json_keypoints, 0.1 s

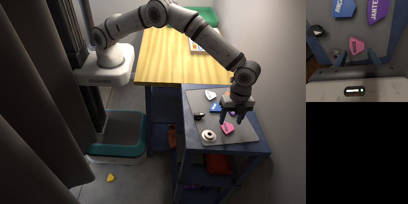R 647 -417 916, 2 -11 -99, 100 8 1, 60. Base. Camera 365 -912 1517, -5 70 -72, 100 6 0
{"arm": {"points": [645.2, -403.7, 1035.7, 607.2, -420.1, 916.1, 687.3, -413.4, 916.7]}, "base": [0.0, 0.0, 0.000]}

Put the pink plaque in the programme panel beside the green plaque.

{"arm": {"points": [645.4, -403.7, 1015.0, 607.2, -419.9, 895.4, 687.4, -413.3, 896.0]}}
